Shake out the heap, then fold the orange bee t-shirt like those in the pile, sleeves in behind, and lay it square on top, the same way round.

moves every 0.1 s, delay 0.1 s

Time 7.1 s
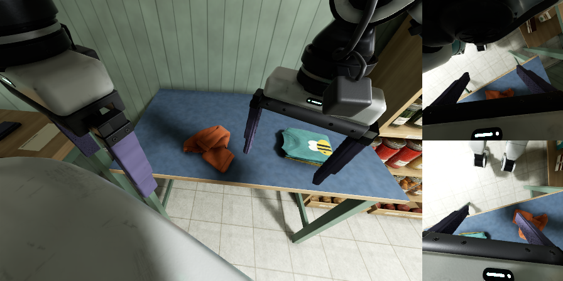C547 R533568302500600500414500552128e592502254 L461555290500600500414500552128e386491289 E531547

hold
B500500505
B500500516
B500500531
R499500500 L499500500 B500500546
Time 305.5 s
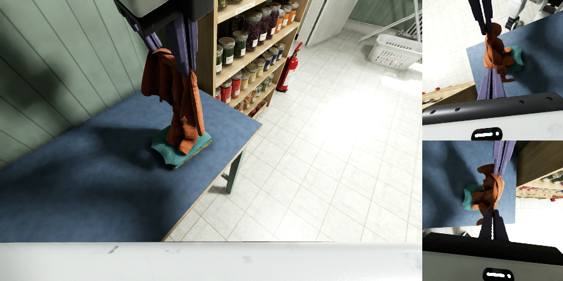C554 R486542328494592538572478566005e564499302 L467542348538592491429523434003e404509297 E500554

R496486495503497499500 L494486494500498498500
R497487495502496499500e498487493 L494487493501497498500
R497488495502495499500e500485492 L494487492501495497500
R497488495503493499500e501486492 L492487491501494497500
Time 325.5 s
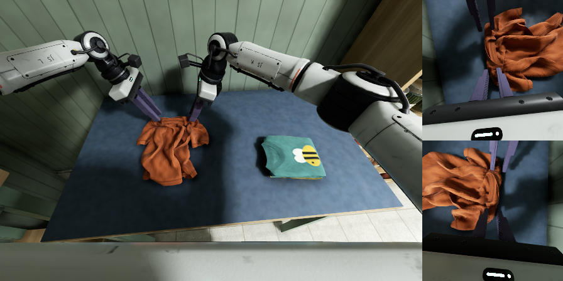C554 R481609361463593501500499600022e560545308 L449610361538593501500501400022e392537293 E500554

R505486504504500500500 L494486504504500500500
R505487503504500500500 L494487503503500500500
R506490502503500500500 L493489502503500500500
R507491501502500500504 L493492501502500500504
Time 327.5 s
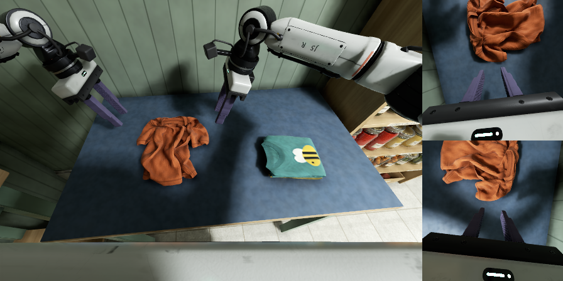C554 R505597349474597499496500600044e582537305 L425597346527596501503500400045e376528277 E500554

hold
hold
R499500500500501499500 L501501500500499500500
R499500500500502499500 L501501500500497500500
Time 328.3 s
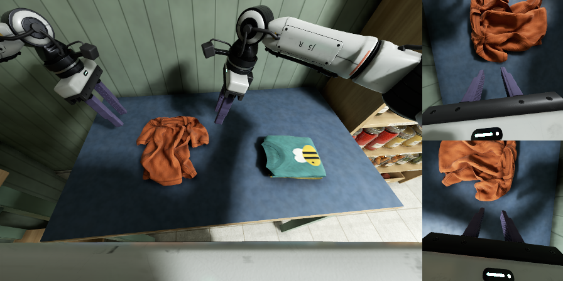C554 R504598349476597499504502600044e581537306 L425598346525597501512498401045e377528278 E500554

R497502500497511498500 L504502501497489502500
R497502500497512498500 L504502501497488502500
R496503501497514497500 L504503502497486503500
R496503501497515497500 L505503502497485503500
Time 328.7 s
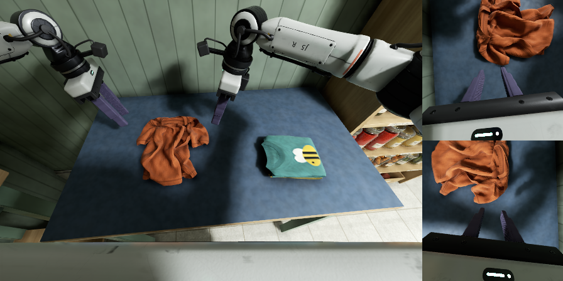C554 R503599349479598499522506597044e579536306 L427599347522598501530494405045e378528279 E500554

R495503500497515497500 L505503503497485502500
R495503501497516497500 L505503503497485502500
R495504501497516497500 L505504502497484503500
R495504500498516497500 L506504502498484503500
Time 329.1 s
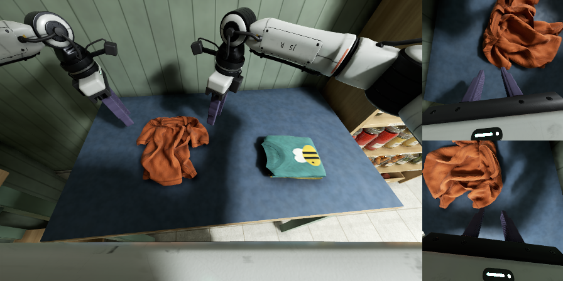C554 R500600350483599499545509589044e574536308 L429600348518598501551491415045e380527282 E500554

R495504500498517497500 L506504502498484503500
R495504501498517497500 L505504503498485503500
R495504501498516497500 L505504503498485503500
R495504500498515497500 L505504502498486503500
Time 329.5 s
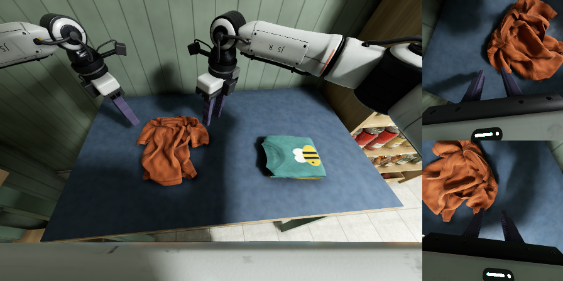C554 R498602350487599499566509574044e570535308 L432602349513599501571492430045e383527285 E500554

R495505500499514497500 L505505502499487503500
R495505501499514497500 L504505502499488503500e506496505
R495505501499513497500 L504505501499490502500
R496505500499512497500 L504504501499491502500
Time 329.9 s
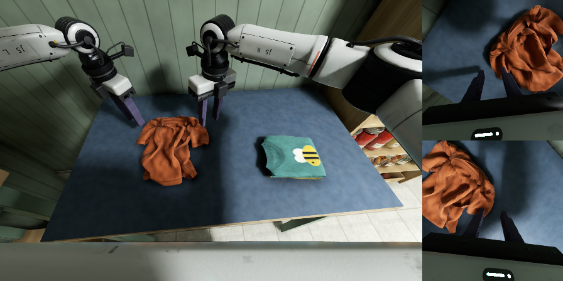C554 R496604350492600499582507557044e565536309 L434604350508600501583494445045e386526288 E500554

R496505500500510497500 L503506501499493502500
R497505501500508498500 L503506501500495502500
R497506500500506498500 L502507501500497502500
R497506500500504498500 L502507500500498502500
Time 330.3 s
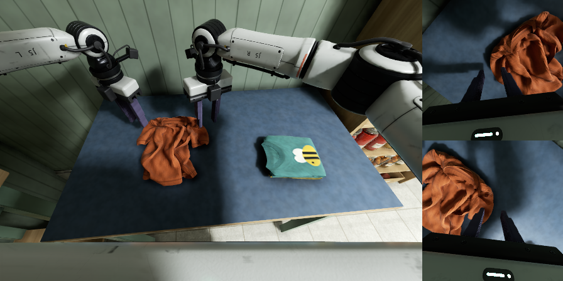C554 R494606350496600499589504545044e560536309 L435607351505600501589496454045e388526290 E500554

R498507500500503499500 L501509500
R498509500500502499500 L501511500500498501500
R498511500500502498500 L501512501500498502500
R498513500 L501513501500499502500
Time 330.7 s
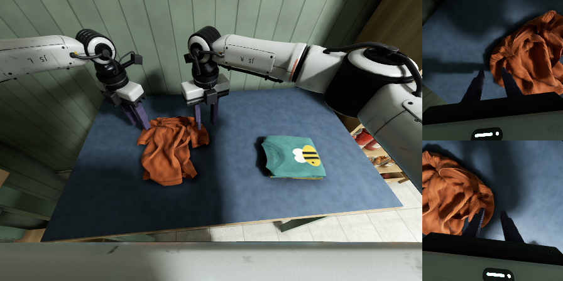C554 R493610350498600499591502541044e557537309 L436611351502600501590498456045e390528291 E500554

R498513500500501499500 L501512500500499501500
R499512501 L501509500500499501500
R499509500 L500507500500499501500
R499506500500500499500 L500505500
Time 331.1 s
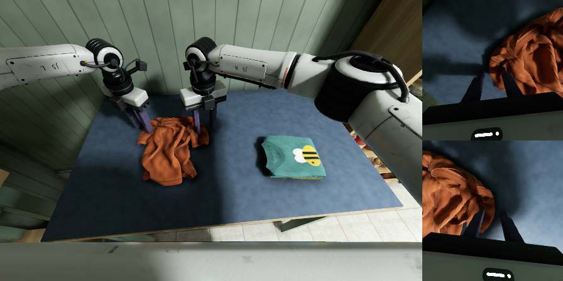C554 R493615350500600499592501540044e555540309 L436616351500600501591500458045e392530293 E500554

R500503500
R500501500
hold
hold
hold
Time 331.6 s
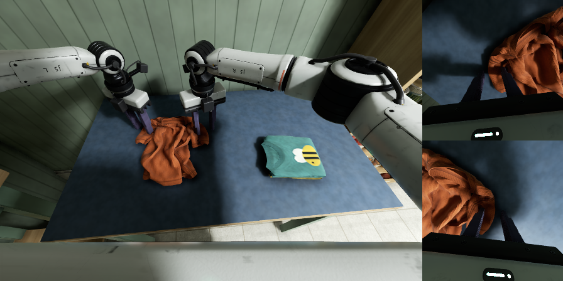C554 R493617350500600499592500540044e554541308 L436617351500600501591500458045e392530293 E500554

R500500500 L500501500
R500501500
R500502500 L500502500
L500502500
R500501500 L500502500
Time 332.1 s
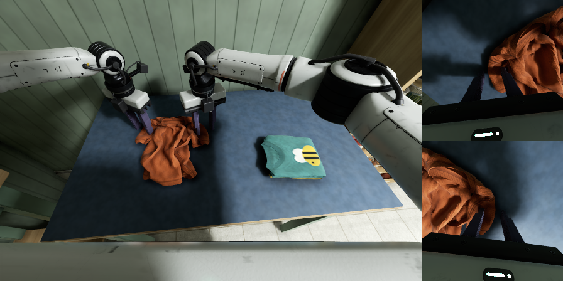C554 R493617350500600499592500540044e554541308 L436617351500600501591500458045e392530293 E500554

R500502500
R500503500 L500502500
R500503500
R500503500500500500495 L500502500500500500495
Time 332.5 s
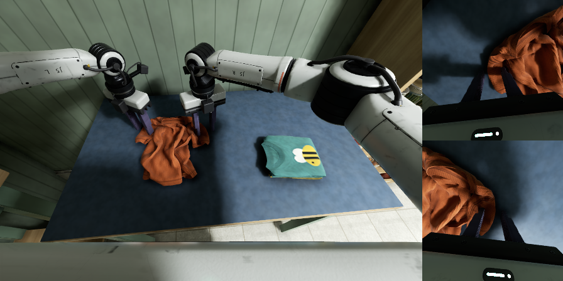C554 R493618350500600499592500540044e554541308 L436618351500600501591500458045e392531293 E500554

L501502500
R499502500
L500503500
R500503500 L500503500
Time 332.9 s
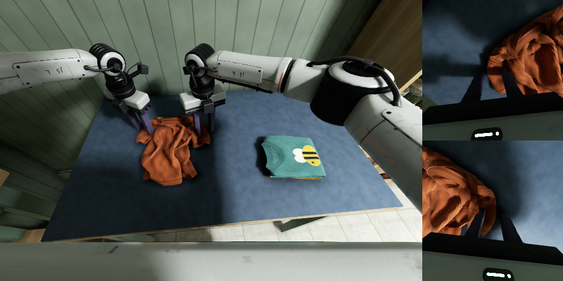C554 R492618350500600499592500540039e553542308 L436618351500600500591500458040e392531293 E500554

hold
R500503500500501500494 L500503500500500501494
hold
hold
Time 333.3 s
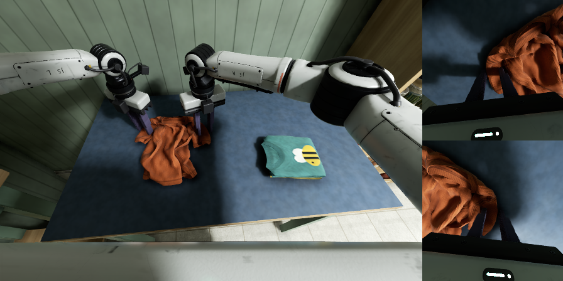C554 R492618350500600499592501539033e553542309 L437618351500600500591500458034e392531293 E500554

hold
R500502500500500499495 L500503500500500500492
hold
R500503500
hold
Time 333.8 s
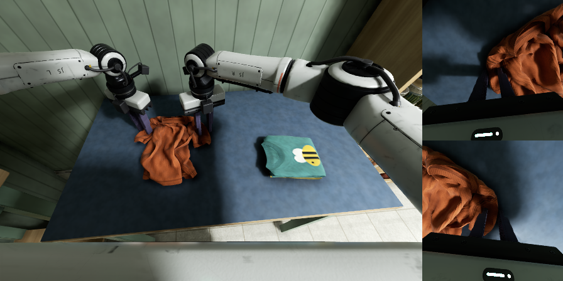C554 R492618350500600499592500539028e553542308 L437618351501600500591500458026e392531293 E500554

L500504500
hold
L499503500500500501503
hold
L500504500
L500504500
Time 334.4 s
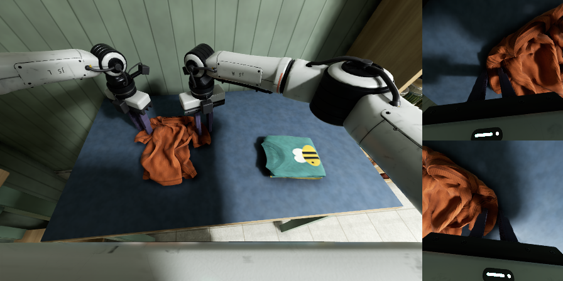C554 R492618350500600499592500539028e553542308 L437618351500600500591500458029e392531293 E500554

hold
L500503500500500500497
hold
L500504500
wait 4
L499504500500500500503
hold
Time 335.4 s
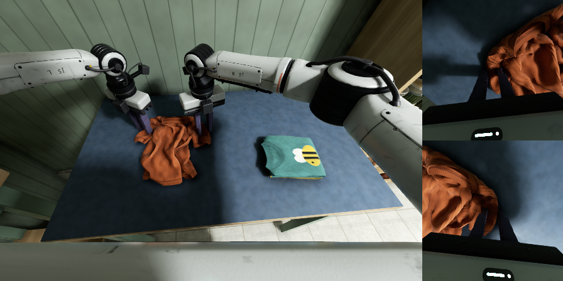C554 R492618350500600499592500539028e553542309 L437618351500600500591500458026e392531294 E500554

hold
hold
hold
hold
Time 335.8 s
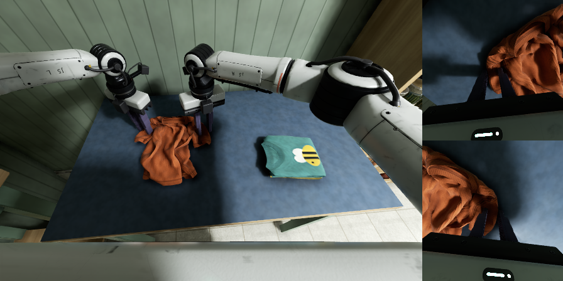C554 R492618350500600499592500539028e553542308 L437618351501600500591500458029e392531293 E500554

L500503500
hold
L500504500
L500504500500500501500
hold
hold
L500503500
hold
L500504500
hold
hold
hold
hold
hold
hold
hold
L500503500
hold
L500504500
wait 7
R500503500500500500491 L500503500500500500490
L500503500500500500490
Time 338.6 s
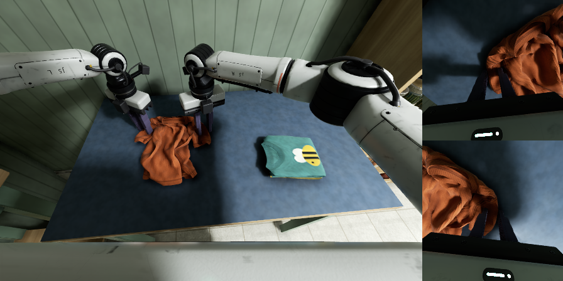C554 R492618350500600499592500539028e553542309 L437618351500600500591500458029e392531294 E500554

L500504500500500500490
R500503500 L500504500500500501504
R500503500500500499503
hold
